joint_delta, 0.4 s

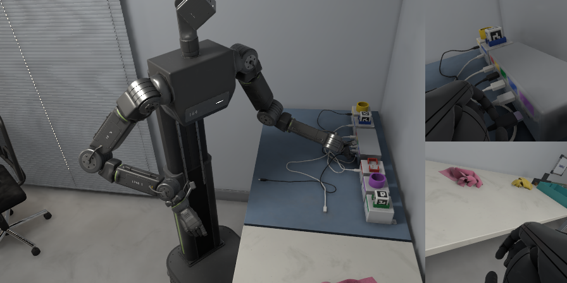R joints -31 42 -20 124 0 -41 64, 315 -196 106, 6 34 -94, 98 -17 0, 10, tips 14 23 91, 14 56 92, 5 37 62, -8 34 55, -18 33 50. L joints 0 21 21 66 -28 -67 131, 332 608 35, 33 34 -88, 68 -73 -3, 6, tips 16 -25 91, 16 -50 92, 6 -38 52, -9 -36 47, -18 -35 43. Torso joints 930. Base. Camera 1139 -626 1152, -69 43 -58, 58 81 -9

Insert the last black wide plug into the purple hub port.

Rt500500501i500500500m500500500r500500499l500500500 L507505501487505517501494t500494498i501507496m500500500r500501500l501500500
